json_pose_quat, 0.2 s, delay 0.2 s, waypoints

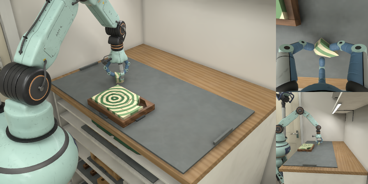R 507 182 917, 1 0 -100, 41 91 0, 45, tips 0 -31 132, 26 15 132, -26 15 132. Base. Camera -273 -810 1592, 57 63 -52, 73 -68 -3
{"arm": {"position": [0.507, 0.182, 0.917], "rotation": [0.003, 0.211, 0.977, 0.000], "gripper": 0.045, "thumb": [0.000, -0.031, 0.132], "index": [0.026, 0.015, 0.132], "middle": [-0.026, 0.015, 0.132]}, "base": [0.000, 0.000, 0.000]}

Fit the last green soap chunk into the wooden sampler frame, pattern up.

{"arm": {"rotation": [0.004, 0.211, 0.977, 0.000], "thumb": [0.000, -0.030, 0.132]}, "base": [0.000, 0.001, 0.000]}
